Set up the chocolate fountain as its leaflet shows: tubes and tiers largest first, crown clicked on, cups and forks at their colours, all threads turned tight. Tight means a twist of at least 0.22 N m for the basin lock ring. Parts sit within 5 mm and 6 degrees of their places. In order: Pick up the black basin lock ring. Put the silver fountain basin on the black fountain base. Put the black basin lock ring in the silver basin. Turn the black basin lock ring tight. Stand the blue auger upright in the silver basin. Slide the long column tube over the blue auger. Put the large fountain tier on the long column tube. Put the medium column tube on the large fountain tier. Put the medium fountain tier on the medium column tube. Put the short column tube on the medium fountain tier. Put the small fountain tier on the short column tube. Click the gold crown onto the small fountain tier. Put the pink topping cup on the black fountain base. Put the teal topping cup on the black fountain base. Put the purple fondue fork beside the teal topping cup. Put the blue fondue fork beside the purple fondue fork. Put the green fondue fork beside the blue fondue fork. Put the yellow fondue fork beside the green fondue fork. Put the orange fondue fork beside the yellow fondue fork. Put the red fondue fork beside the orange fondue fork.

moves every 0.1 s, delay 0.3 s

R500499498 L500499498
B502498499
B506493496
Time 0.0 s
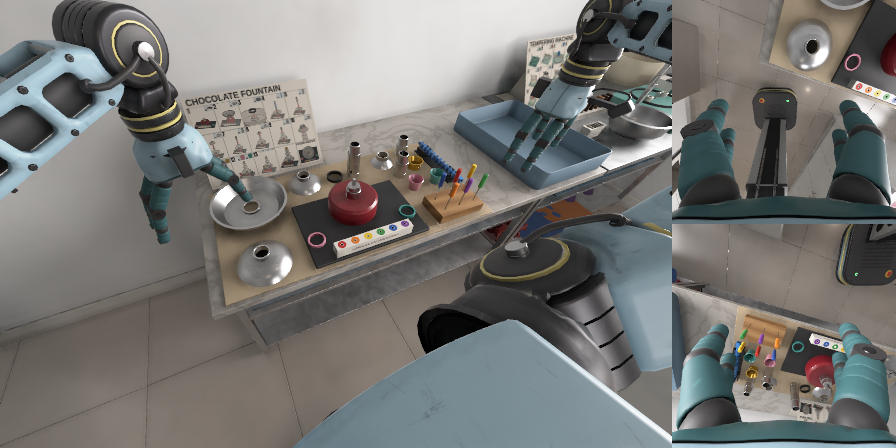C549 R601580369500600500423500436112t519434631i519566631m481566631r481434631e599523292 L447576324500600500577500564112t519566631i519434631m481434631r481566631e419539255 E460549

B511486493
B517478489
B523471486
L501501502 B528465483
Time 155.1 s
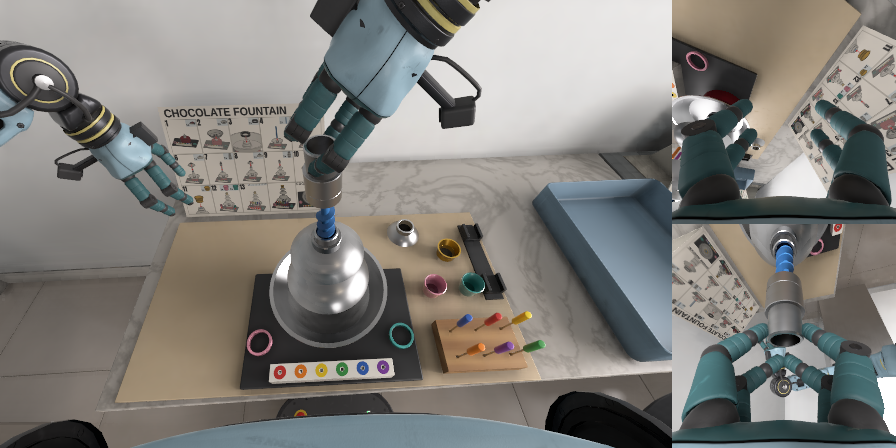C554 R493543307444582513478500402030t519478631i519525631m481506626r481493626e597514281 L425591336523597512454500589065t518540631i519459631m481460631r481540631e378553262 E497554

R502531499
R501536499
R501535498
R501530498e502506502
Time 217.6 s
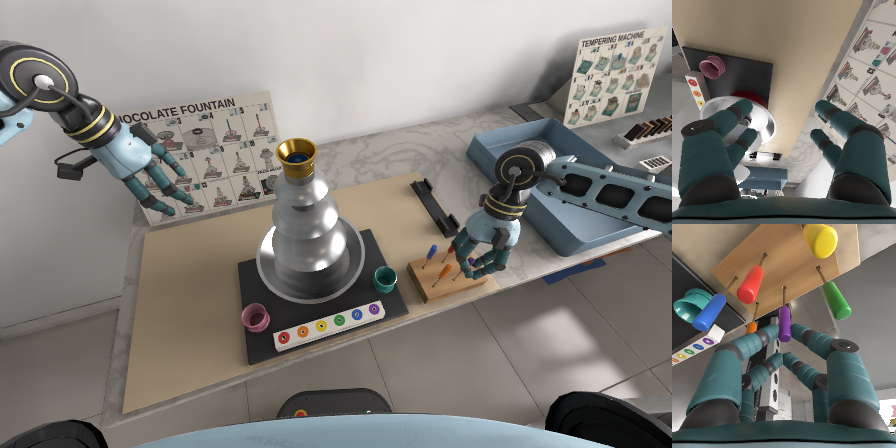C554 R569623312492595469597501477007t518489630i519513630m481504630r481493630e619553270 L425591336523597512454500589065t518540631i519459631m481460631r481540631e378553262 E497554

R498470498
R495468496
R490465491
R483468480499500500500
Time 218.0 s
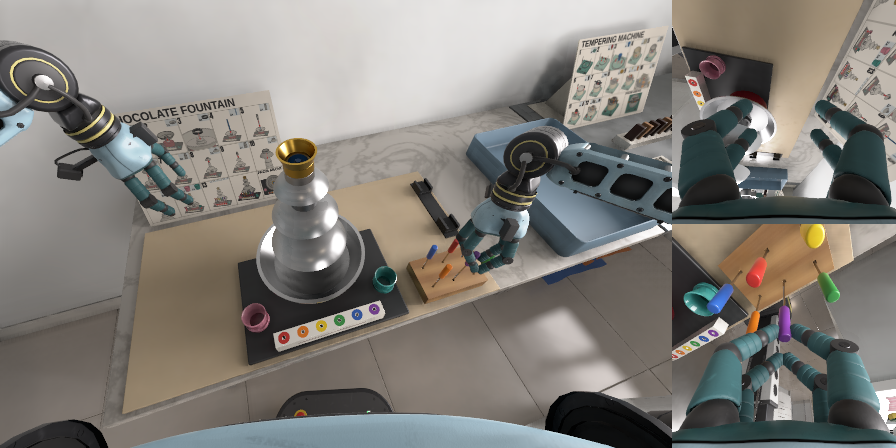C554 R569615312492595469597501477007t518489630i519513630m481504630r481493630e619551268 L425591336523597512454500589065t518540631i519459631m481460631r481540631e378553263 E497554

R476478465
R466489457e500496498
R456498459e495495509
R447503473498500501500
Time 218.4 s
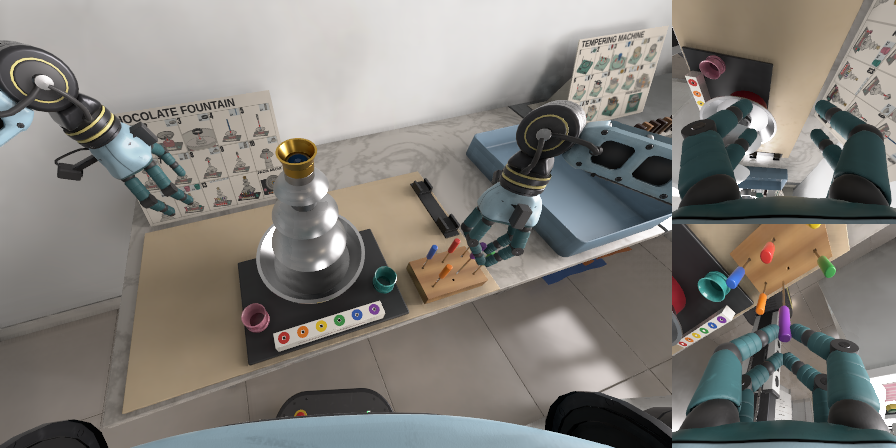C554 R565604308492595469597501477007t518489630i519513630m481504630r481493630e620549267 L425591336523597512454500589065t518540631i519459631m481460631r481540631e378553262 E497554

R441505492
R437506504
R435506507499500502500
R436507501
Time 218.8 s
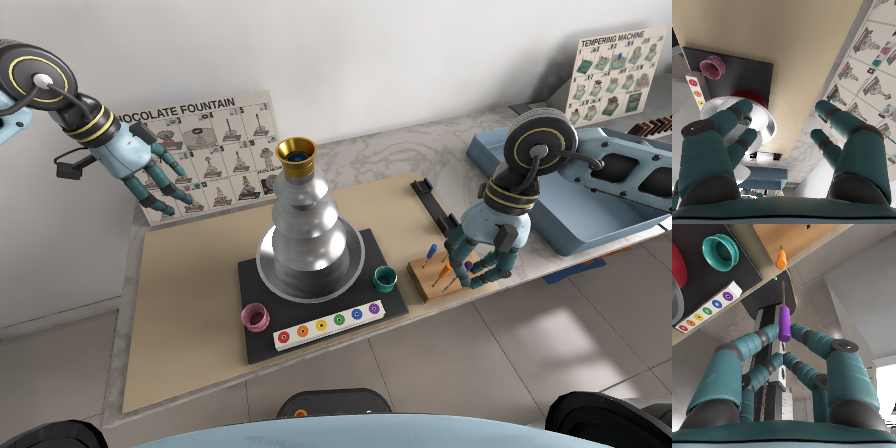C554 R550603297492595469597500477007t518489630i519513630m481504630r481493630e616547274 L425591336523597512454500589065t518540631i519459631m481460631r481540631e378553263 E497554

R441506493e458497538
R450507489e463500530
R460508488e471501522
R473507491e481504514
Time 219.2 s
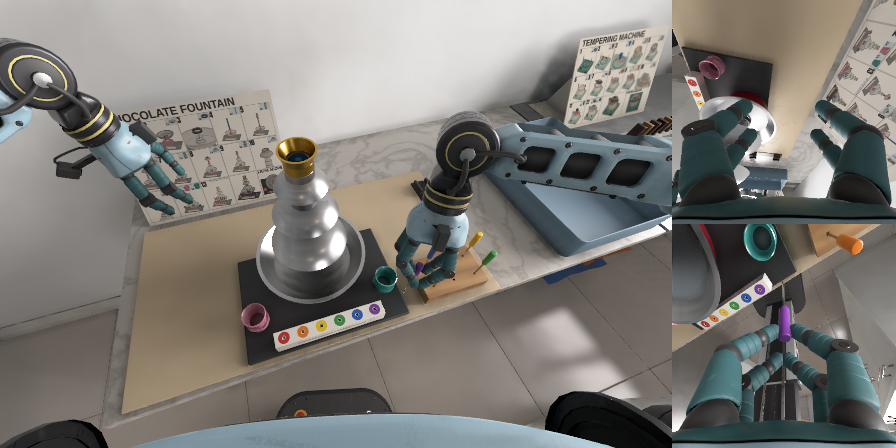C554 R529605299492594467597500477007t518489630i519513630m481504630r481493630e603547289 L425591336523597512454500589065t518540631i519459631m481460631r481540631e378553262 E497554

R485505494e490501507
hold
hold
hold
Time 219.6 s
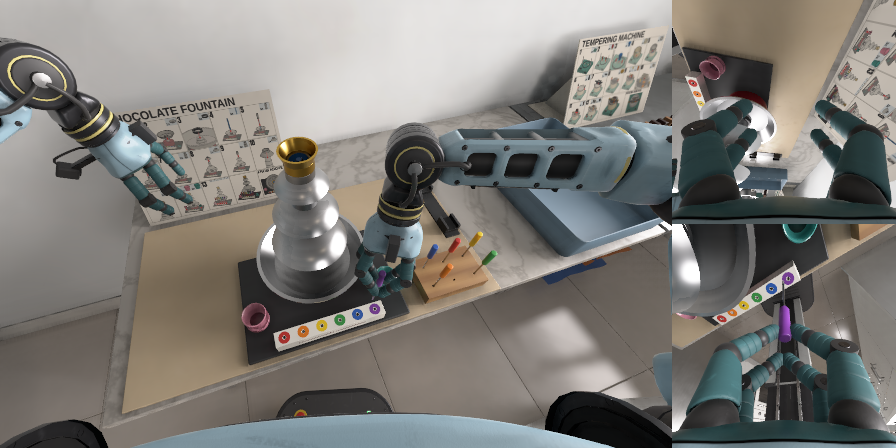C554 R517607296491594467597501477007t518489630i519513630m481504630r481493630e595547296 L425591336523597512454500589065t518540631i519459631m481460631r481540631e378553262 E497554

hold
R507505498498500499500
R513509498497500498500
R513513497
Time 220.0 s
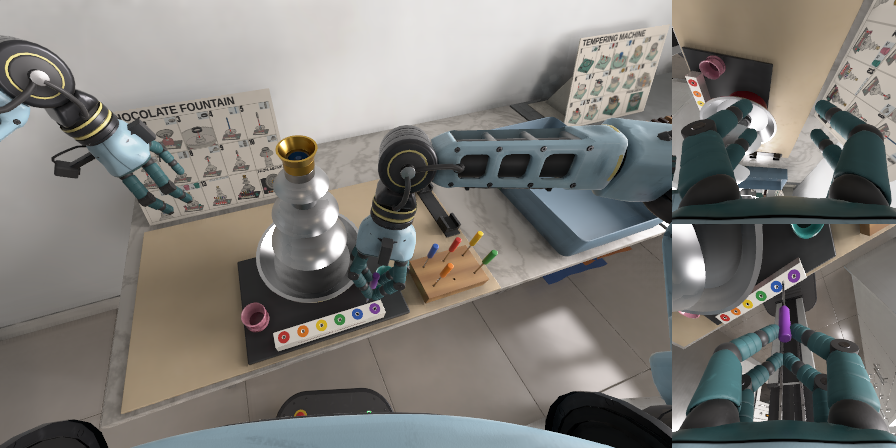C554 R516607295491594467597502477007t518489630i519513630m481504630r481493630e595546296 L425590336523597512454500589065t518540631i519459631m481460631r481540631e378553263 E497554

R510513498499500498500
R505509498
hold
hold
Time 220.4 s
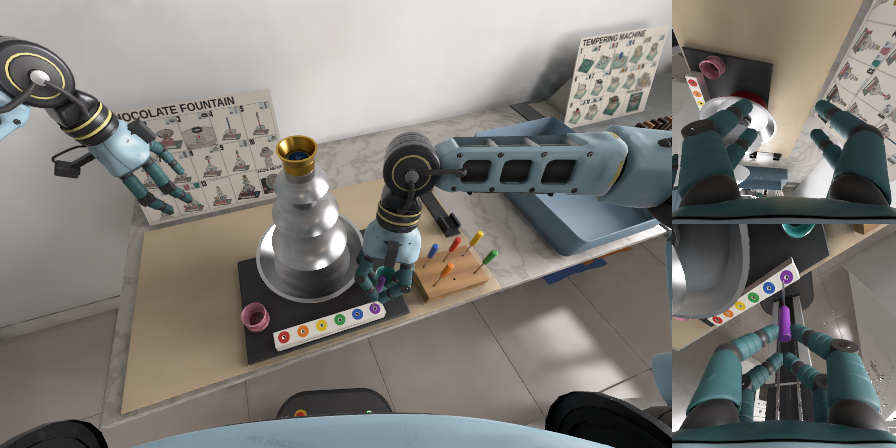C554 R519610295492593465597499477007t518489630i519513630m481504630r481493630e596548295 L425590336523597512454500589065t518540631i519459631m481460631r481540631e378553263 E497554

hold
hold
R501500499
R501501499
hold
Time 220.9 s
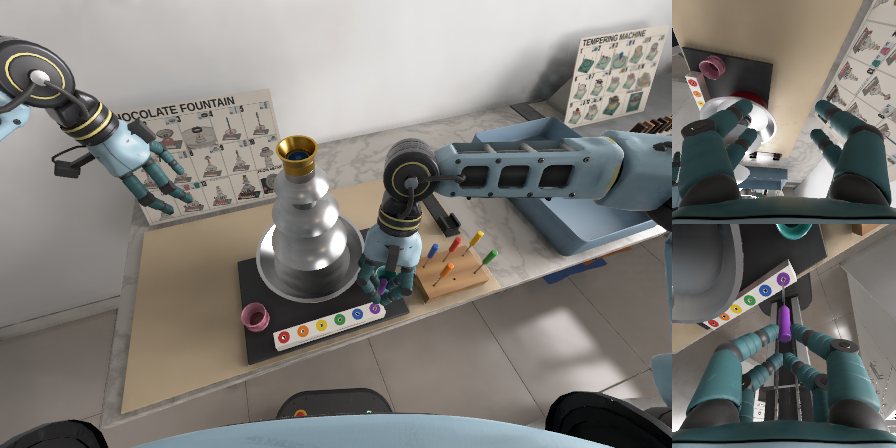C554 R520612295493593465597498477007t518489630i519513630m481504630r481493630e596548295 L425590336523597512454500589065t518540631i519459631m481460631r481540631e378553263 E497554

R501502499
R501502499t501510496i500480491
R501503499
R501503499
R500503499
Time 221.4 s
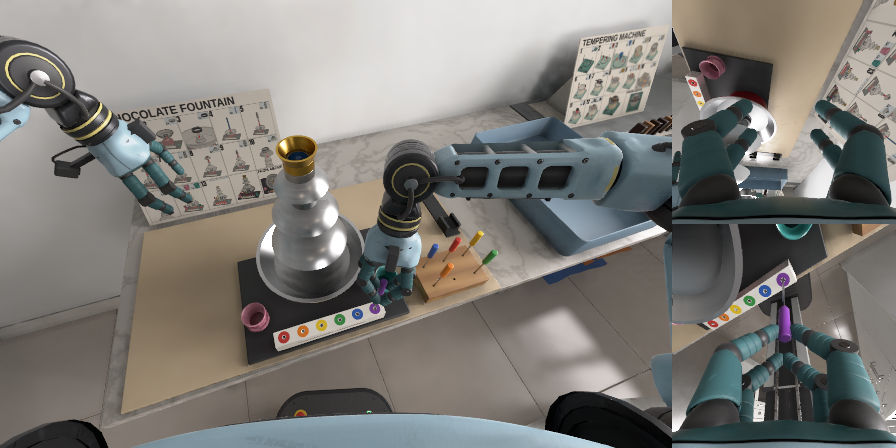C554 R520612295493593465597498477007t518489630i519512630m481504630r481493630e597549295 L425590336523597512454500589065t518540631i519459631m481460631r481540631e378553263 E497554

R501500499
R501499499
hold
hold
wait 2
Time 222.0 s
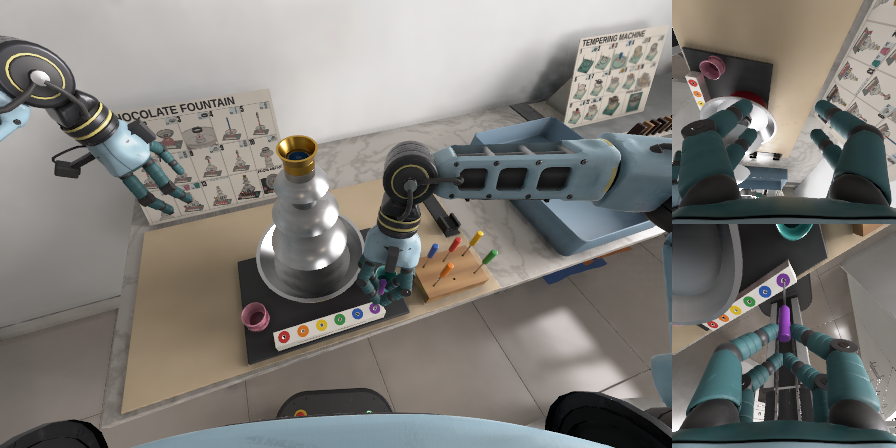C554 R520612295493593465597498477007t519489630i519512630m481504630r481493630e597549295 L425590336523597512454500589065t518540631i519459631m481460631r481540631e378553263 E497554

R500496499
R500492500
R497489501
R494488503
R491488505
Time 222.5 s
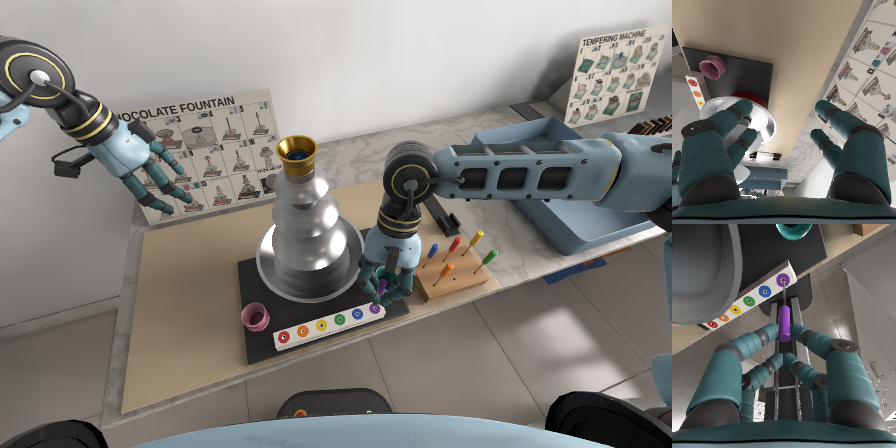C554 R520612295493593465597498477007t519489631i519512630m481504630r481493630e596548295 L425590336523597512454500589065t518540631i519459631m481460631r481540631e378553263 E497554

R489490507
R492493505
hold
hold
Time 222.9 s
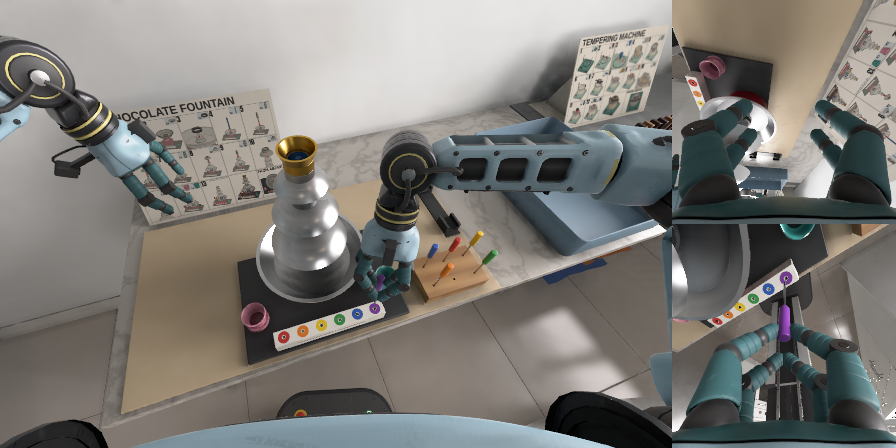C554 R517608296493593465597498477007t519489631i519512630m481504630r481493630e594547296 L425590336523597512454500589065t518540631i519459631m481460631r481540631e378553263 E497554

hold
Rt499511496i501481491
Ri501481491
R503501498500500501500i501481491
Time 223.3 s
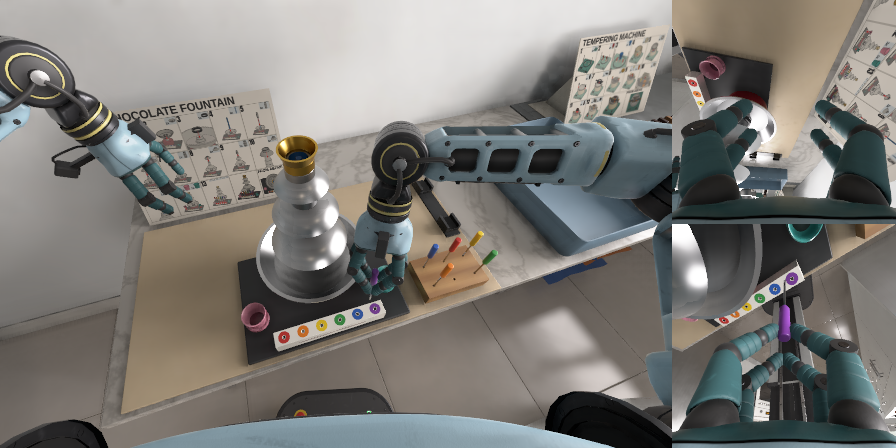C554 R516607297493593465597498477007t519489631i519512630m481504630r481493630e593547297 L425590336523597512454500589065t518540631i519459631m481460631r481540631e378553263 E497554

R508504494500500502500t500511495i501481491
R512506492499500503500i501481491
R513508491i501481491
R510508493i501481491
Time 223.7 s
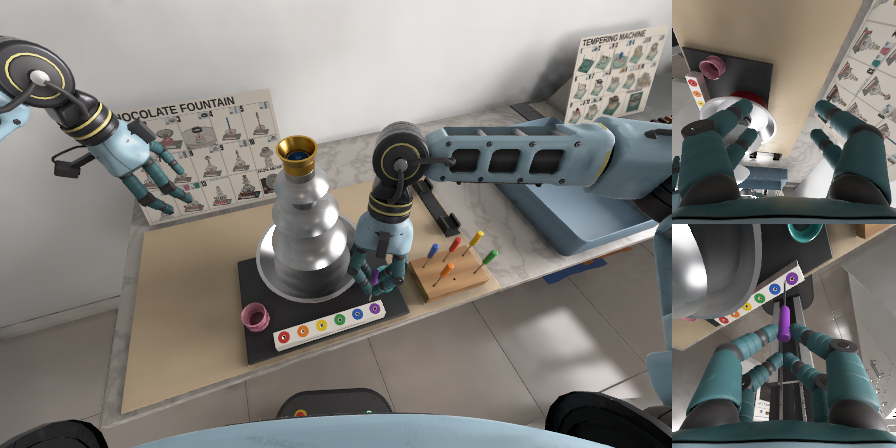C554 R517607297492593465597499477007t518488631i519512630m481504630r481493630e594547296 L425590336523597512454500589065t518540631i519459631m481460631r481540631e378553262 E497554

R506509495500500501500i501481491
R503508497i501481491
Ri501481491
R501502499i501481491
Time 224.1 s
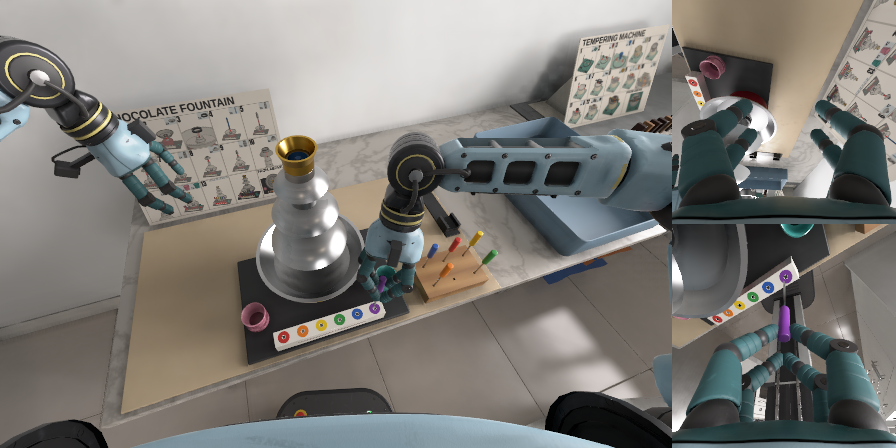C554 R520610295490593464597501477007t518489631i519512630m481504630r481493630e598549294 L425590336523597512454500589065t518540631i519459631m481460631r481540631e378553263 E497554

Ri501481491
Ri501481491
Ri501481491
Ri501481491
R501500500i501481491
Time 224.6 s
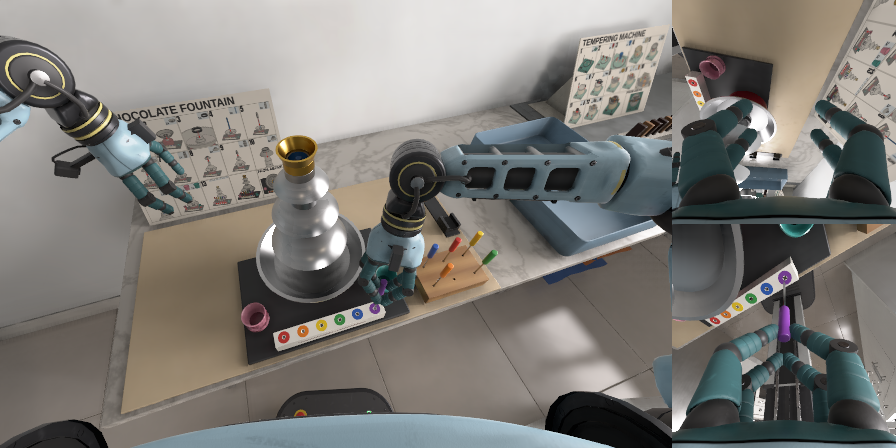C554 R520612295490593464597501477007t518489631i519512630m481504630r481493630e598549293 L425590336523597512454500589065t518540631i519459631m481460631r481540631e378553263 E497554

R501501500i501481491
R501502500i501481491
R501502500i501481491
R501502499i501481491
R501503499i501481491
R501503499i501481491
R501503499i501481491
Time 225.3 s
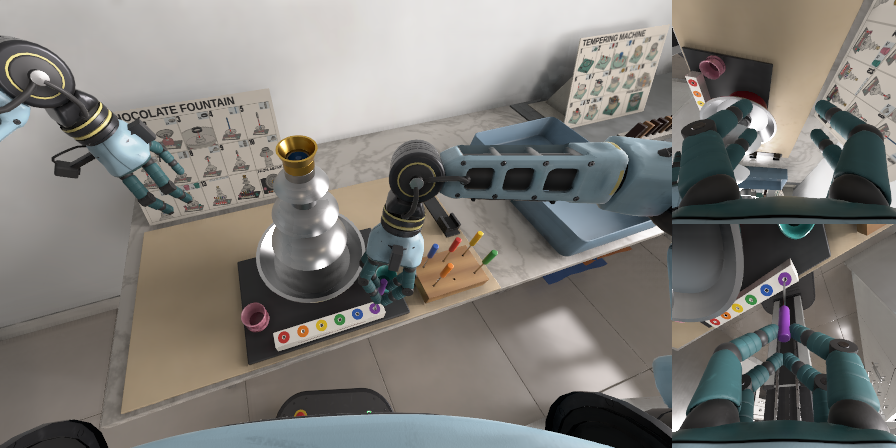C554 R520612295490593464597501477007t518489631i519512630m481504630r481493630e598550294 L425590336523597512454500589065t518540631i519459631m481460631r481540631e378553263 E497554

R501504499i501481491
R500505499i501481490
R500507499i501481490
R500507499i501481490
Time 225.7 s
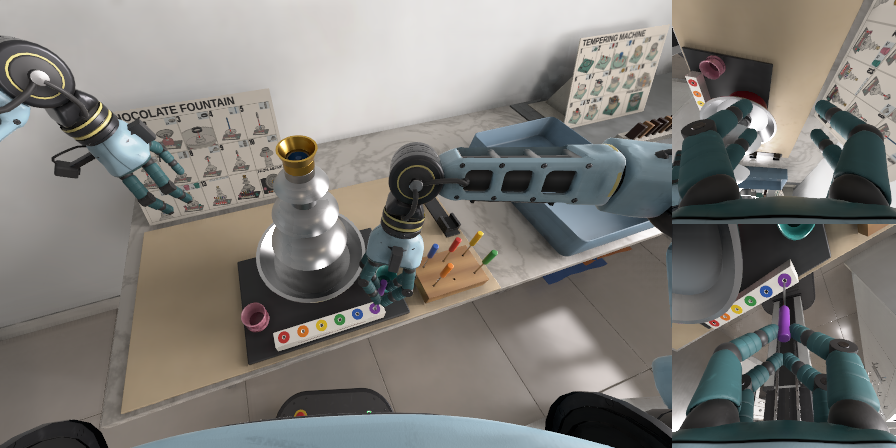C554 R520613295490593464597501477007t518489631i519512630m481504630r481493630e598550294 L425590336523597512454500589065t518540631i519459631m481460631r481540631e378553263 E497554

R501507499i501481491
R501507499i501481491
R501507499i501481491
R501507499i501481491
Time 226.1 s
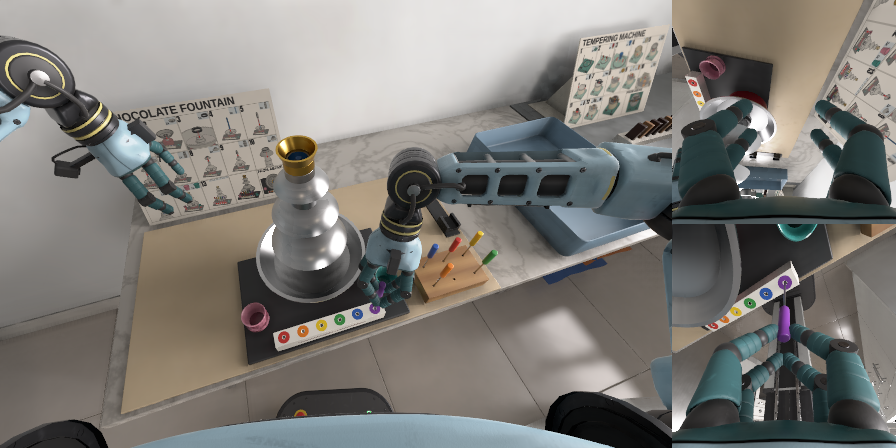C554 R520616295490593464597501477007t518488631i519512630m481504630r481493630e598551294 L425590336523597512454500589065t518540631i519459631m481460631r481540631e378553263 E497554

R501507499i501481491
R501507498i501481491
R500507499i501481491
R500507499i501481491
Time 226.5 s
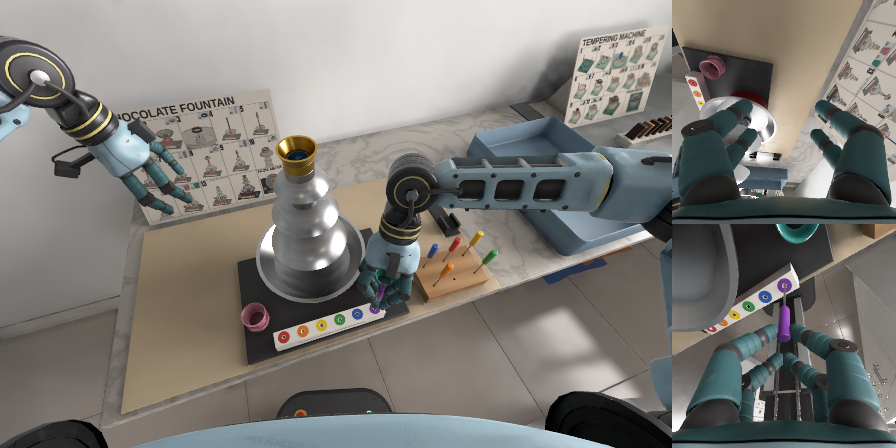C554 R520618295490593464597501477007t518488631i519512630m481504630r481493630e598552294 L425590336523597512454500589065t518540631i519459631m481460631r481540631e378553263 E497554

R501507499i501481491
Ri501481491
Ri501481491
Ri501481491
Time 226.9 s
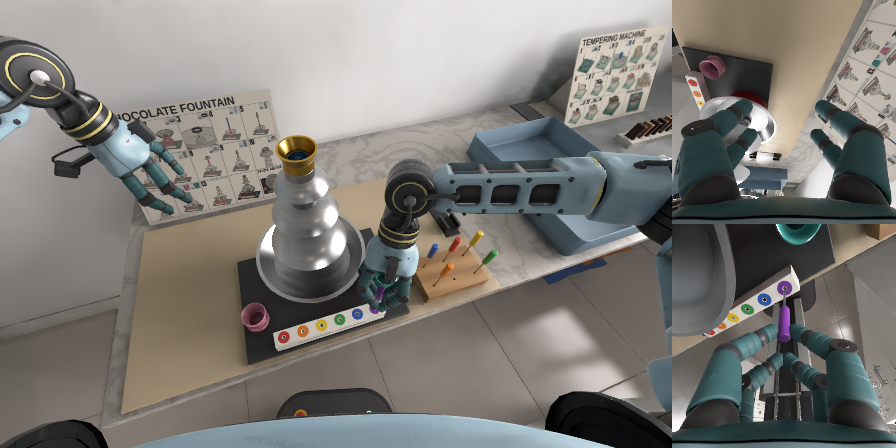C554 R520621295490593464597501477007t518488631i519512630m481504630r481493630e597554294 L425590336523597512454500589065t518540631i519459631m481460631r481540631e378553263 E497554

Ri501481491
Ri501481491
Ri501481491
Rt500506498i501490496m500491496r500509496
R500500499t500500501i500501500m500501500r500501500
Rt500498500i500502500m500502500r500498500
Rt500496500i500504500m500504500r500496500
R501494499t500489499i500510500m500515500r500487500
R501485499t500489500i500511500
R502475500500503500500t500495500i500505500m500512500r500490500
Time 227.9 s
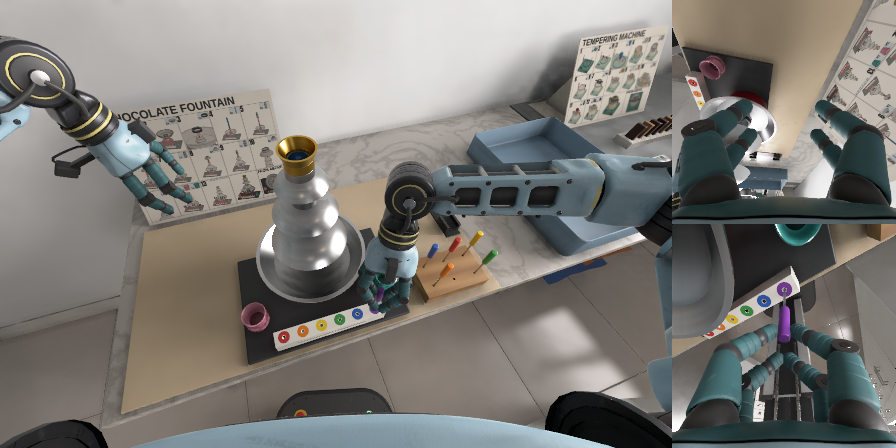C554 R520621295490593464597501477011t518487631i519514630m481506631r481492631e597554294 L425590336523597512454500589065t518540631i519459631m481460631r481540631e378553263 E497554

R502467501500508500500
R505465502500518500500e514483489
R508468505501530499500
R514474510501541499500
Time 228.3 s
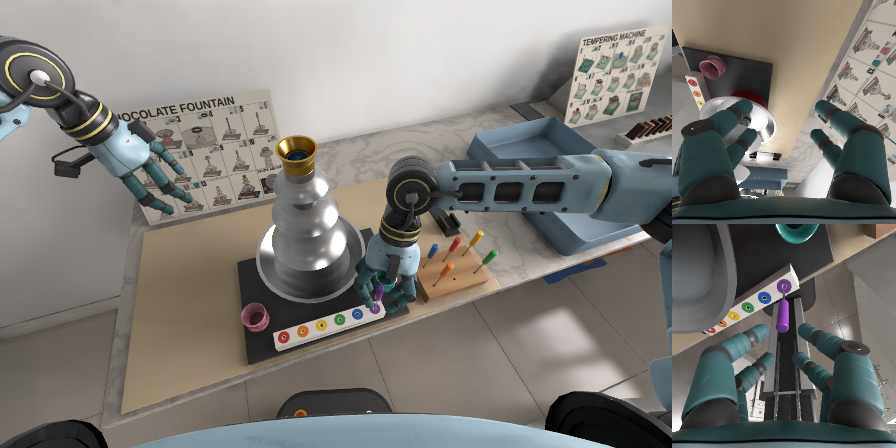C554 R520616295489593465597502475029t518477631i519523631m481520631r481480631e599551293 L425590336523597512454500589065t518540631i519459631m481460631r481540631e378553263 E497554

R522482516500546499500
R530490524500548499500
R538497532500549499500
R542503536500549499500
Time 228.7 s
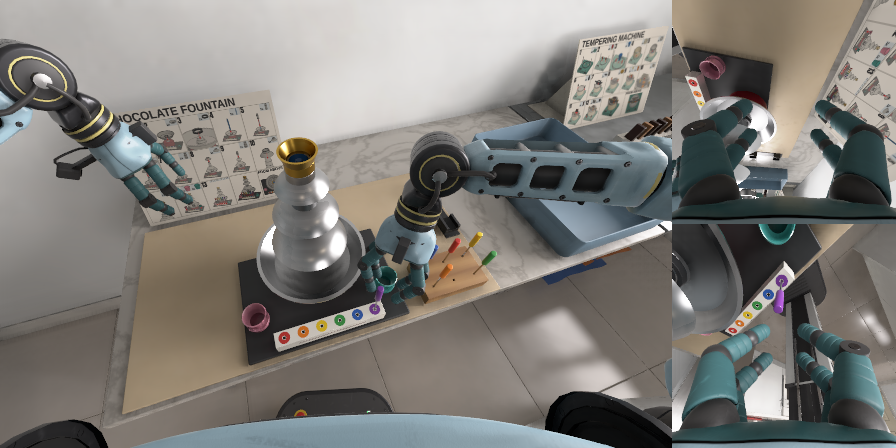C554 R523607298479593471582501443028t518478631i519522630m481522631r481478631e608548285 L425591336523597512454500589065t518540631i519459631m481460631r481540631e378553262 E497554

R543507537500549499500
R541511535500549498500
R538514532500549498500
R533516528500546498500
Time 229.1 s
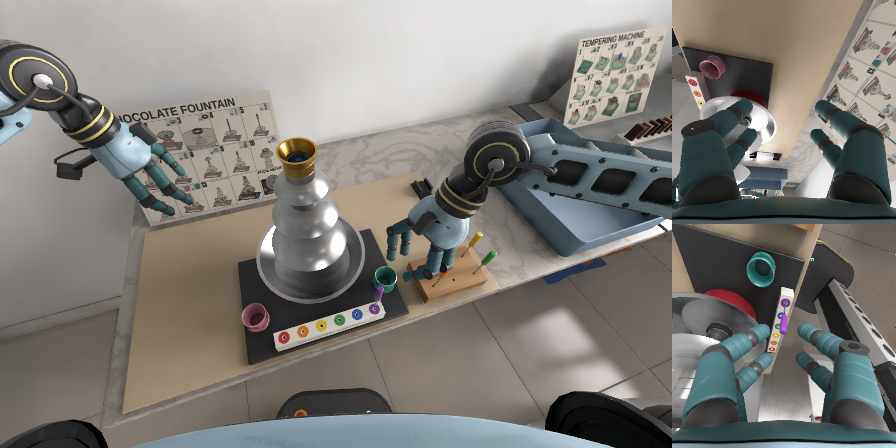C554 R535606309467594487539501408028t518478631i519522630m481522631r481478631e617549272 L425591336523597512454500589065t518540631i519459631m481460631r481540631e378553263 E497554

R527516523500542498500
R520516517500536498500
R515514512500529499500
R509510507500520499500
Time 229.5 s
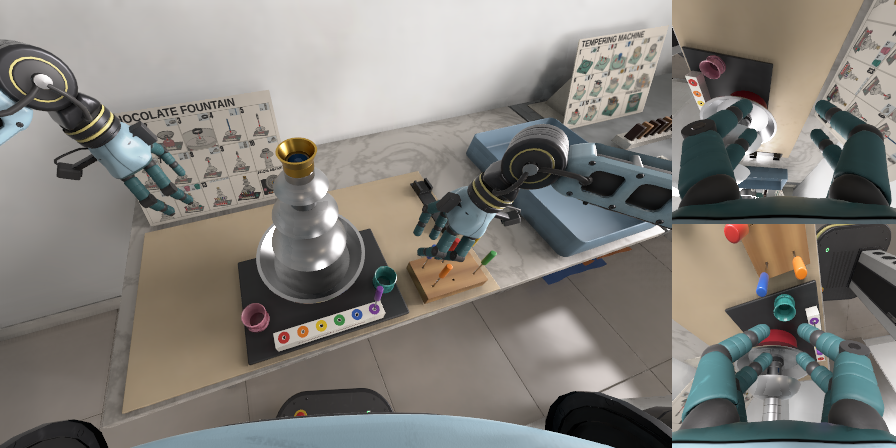C554 R547611320466594505485500401028t518478631i519522630m481522631r481478631e621551265 L425591336523597512454500589065t518540631i519459631m481460631r481540631e378553263 E497554

R505505503
R502502501500505500500
hold
hold
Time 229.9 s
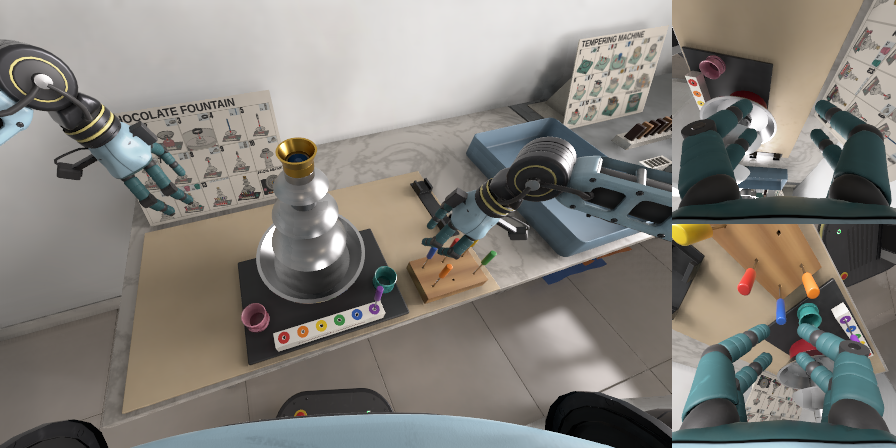C554 R552615324471595514455499411028t518478631i519522630m481522631r481478631e622552263 L425591336523597512454500589065t518540631i519459631m481460631r481540631e378553263 E497554

hold
R497507500501500499500
R494516501
R491522503
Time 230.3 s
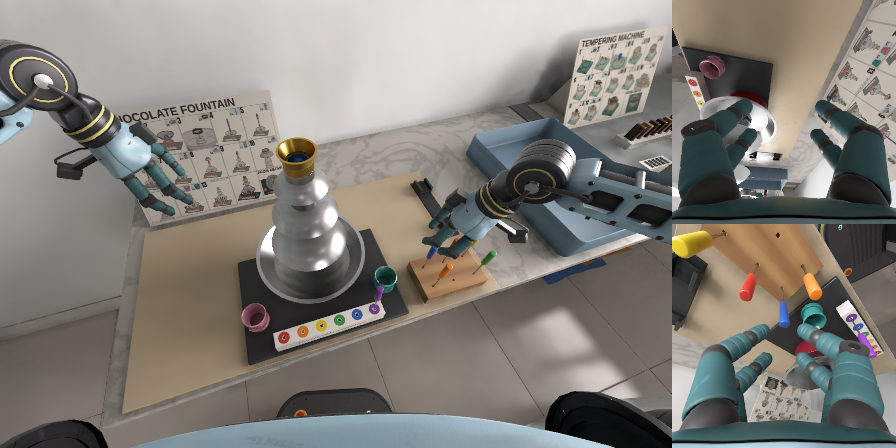C554 R552615325471594515452499412028t518478631i519522630m481522631r481478631e622552263 L425591336523597512454500589065t518540631i519459631m481460631r481540631e378553263 E497554

R492523503e494502515
R494516502
hold
hold
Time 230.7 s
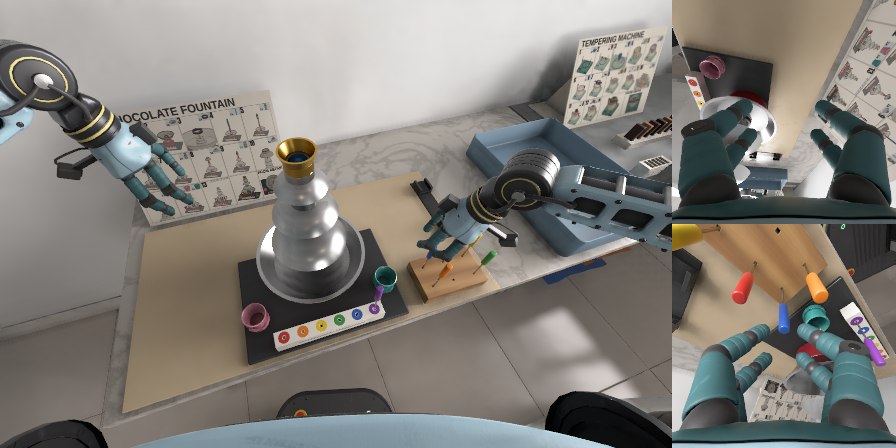C554 R550621326472595515453500412028t518478631i519522630m481522631r481478631e620553266 L425591336523597512454500589065t518540631i519459631m481460631r481540631e378553263 E497554

hold
hold
R500500499
Rt500505500i500496500m500495500r500505500
